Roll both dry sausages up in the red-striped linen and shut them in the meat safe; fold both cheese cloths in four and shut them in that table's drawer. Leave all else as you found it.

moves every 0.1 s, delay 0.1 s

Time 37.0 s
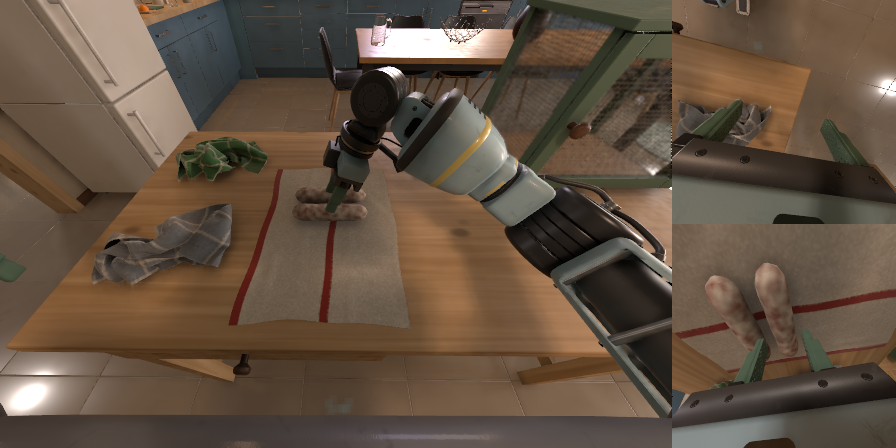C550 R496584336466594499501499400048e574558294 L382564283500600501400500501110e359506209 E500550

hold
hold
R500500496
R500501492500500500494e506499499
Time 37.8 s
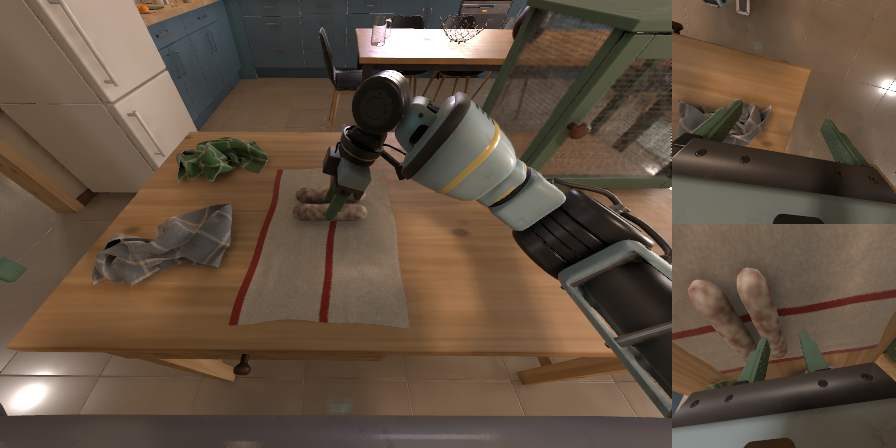C550 R496584330466594499501500400036e576558293 L382565283500600501400500501110e359507209 E500550

R499512481
R498515486
R498518492
R498517497
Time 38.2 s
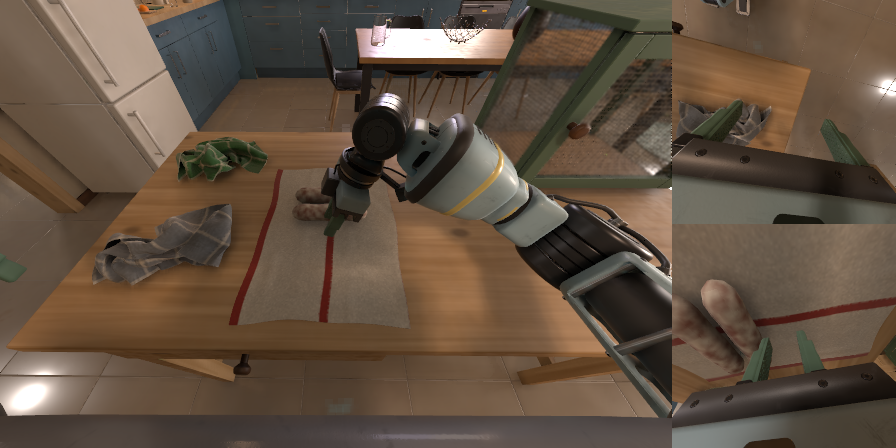C550 R495589322465594499501500400035e579563291 L382565283500600501400500501110e359507209 E500550

R499514501
R499510503
R499506505
R499502507
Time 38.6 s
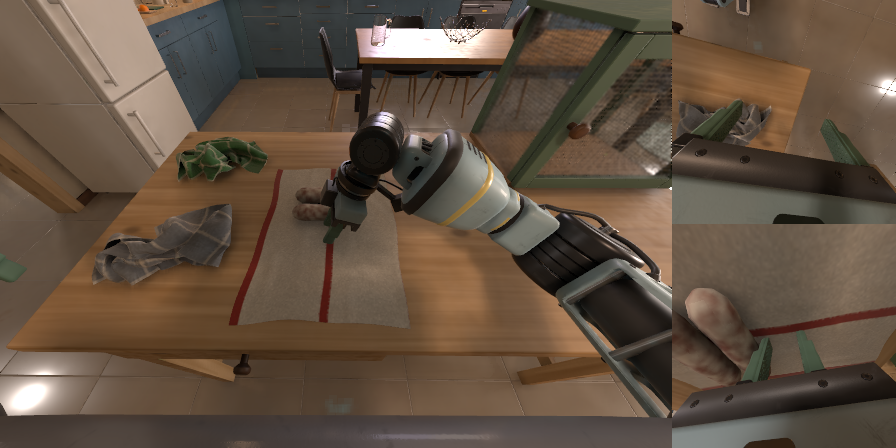C550 R495595323465594499501499400035e579566290 L382565283500600501400500501110e359507209 E500550

R500500509
R500499509
R500500508
R500500506
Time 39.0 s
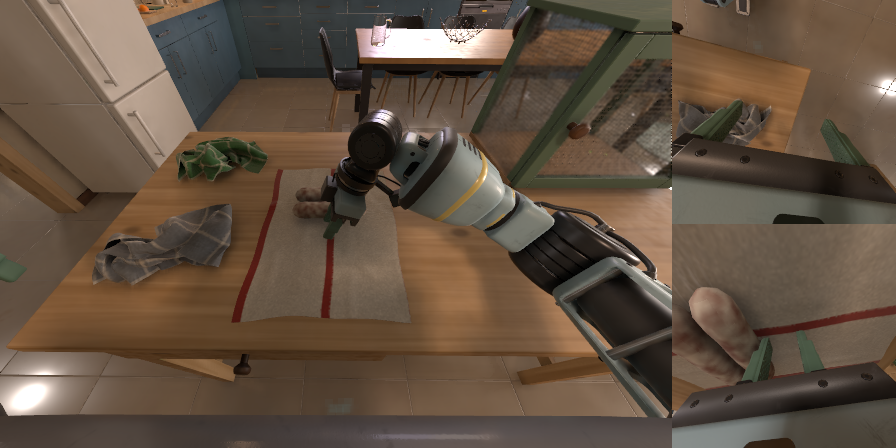C550 R495595326465594499501499400035e578566291 L382565283500600501400500501110e359507209 E500550

R500500504
R500500503
R500500502
hold
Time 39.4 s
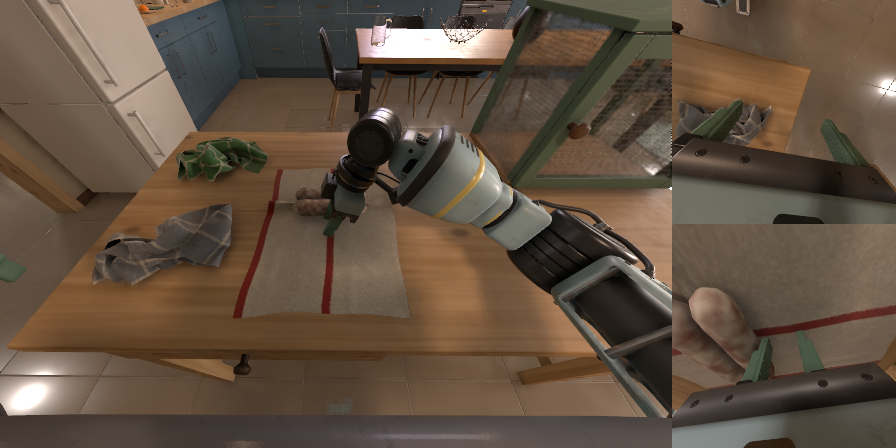C550 R495595328465594499501499400035e577565291 L382565283500600501400500501110e359506209 E500550

hold
R500498500 L504500502501502500500
R501496500 L509501505501504500491
R501493499 L517502509502508499500
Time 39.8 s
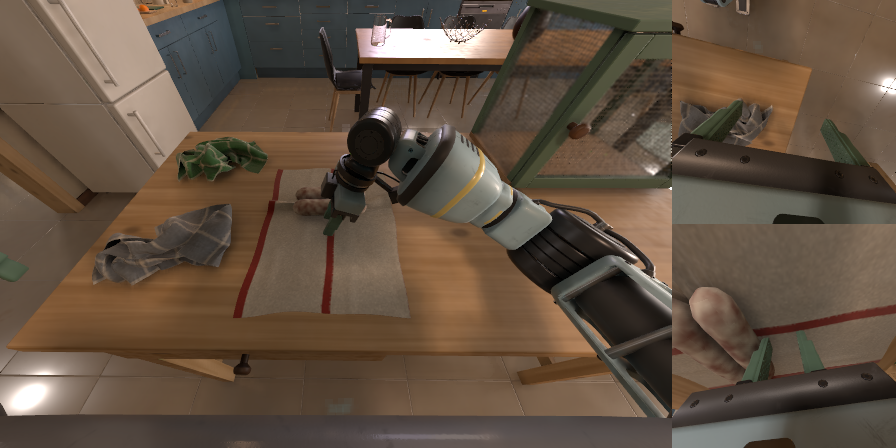C550 R495594328465594499501499400035e577565291 L383565284500600502400500502110e359507209 E500550

R502490499 L524502513503511499482
R503487498 L530502516504514499500
R503486498500500500497 L533503518504516498491
R503486498500500500497 L535503519504517498500
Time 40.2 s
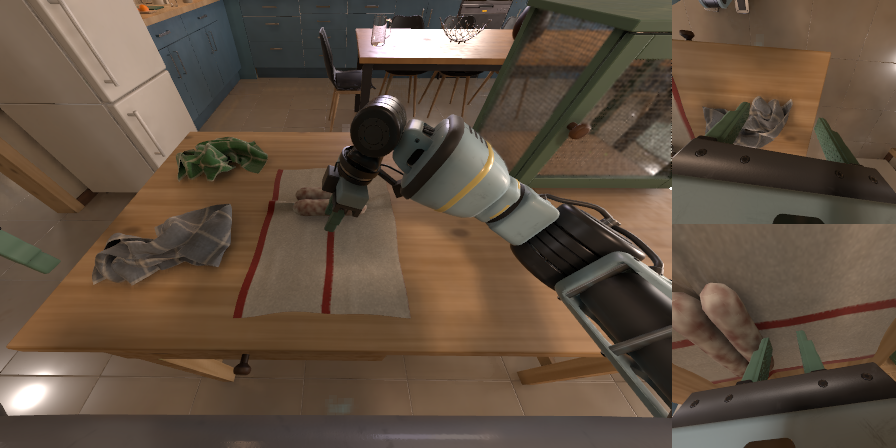C550 R496590327466594499501499400035e578563292 L394565290502600506402501520085e358508216 E500550

R502485498 L536503519505517498490
R503485498 L536502519505517498500
R503486499 L536502520505517498493
R505489502 L535504522505516497500
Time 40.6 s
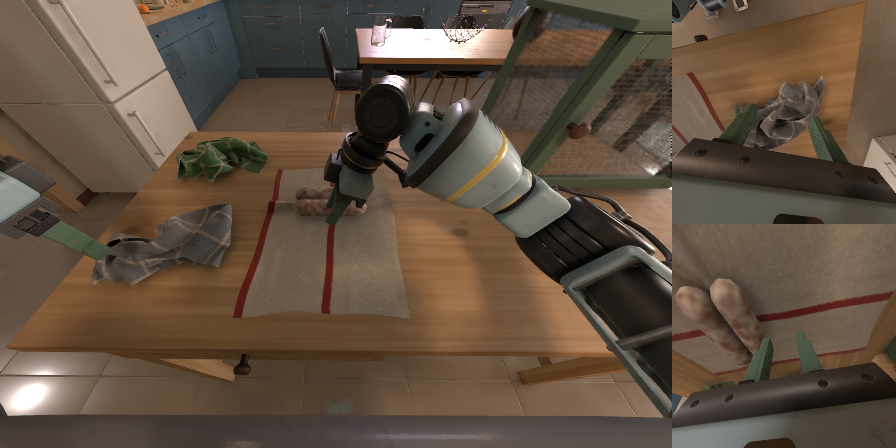C550 R497583326466594499501500400032e578561292 L409567298506599511410501544066e362503227 E500550

R506491506 L534505525504516497496
R507495512500500501500 L533506528503516497500
R509498516 L532507531503516496496
R511501519500500501500 L531508534503515495500
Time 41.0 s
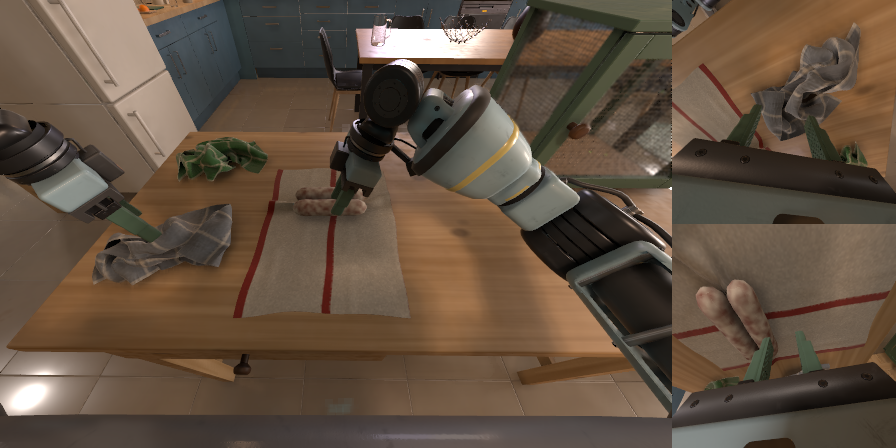C550 R499580330465594499501499400032e579558293 L424569308513598513424501565057e369497241 E500550

R511501520500500502500 L531509535503515496496
R511502520 L531509534503515496500
R511502520501500501500e502495501 L531509534503516496496
R511502520501500501500e502494501 L530508535503515496500
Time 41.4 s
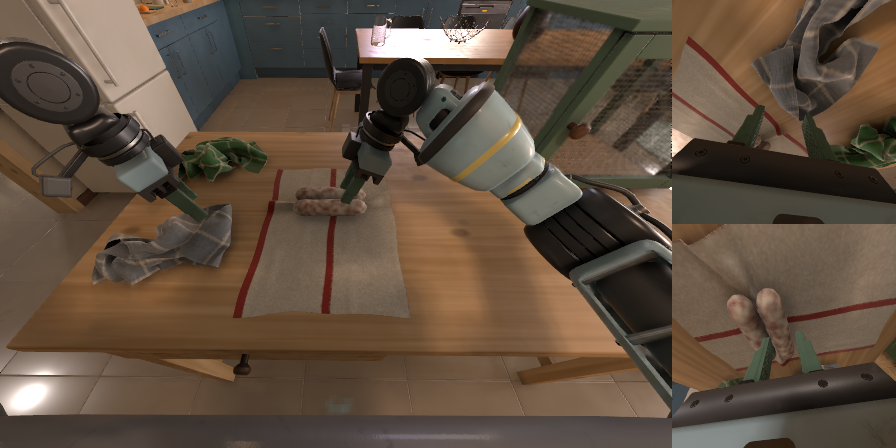C550 R504581338463593499501499400032e580558293 L438573323522597513440503580049e378497257 E500550

R511501521501500502500 L530508535503515496496e519520535
R511502521 L531509534503515495500e516528534
R511502521500500501500 L530510534502515495496e517532533
R511502521500500501500 L530509534502515496500e521533532
